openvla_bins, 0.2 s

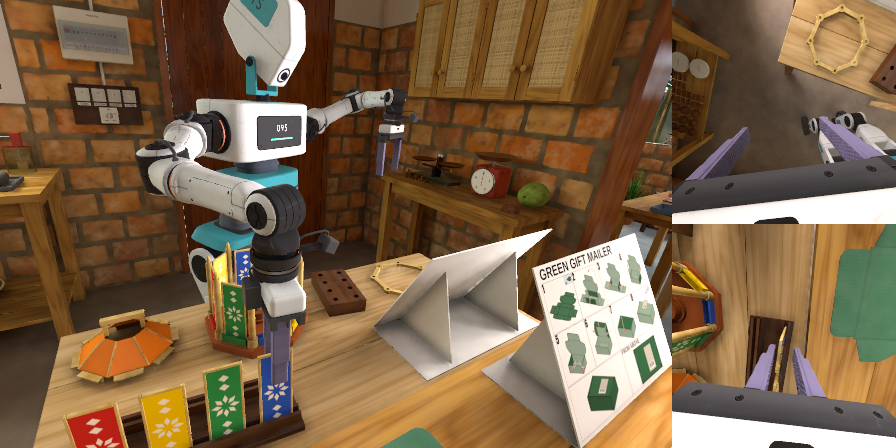R -95 223 526, -6 93 35, 41 35 -84, 32. L 196 -208 1274, -6 94 35, -53 27 -80, 128. Base. Camera 538, 6 -94 -35

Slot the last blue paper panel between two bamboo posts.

127 149 136 128 128 128 65 128 128 128 128 128 128 255 128 128 128
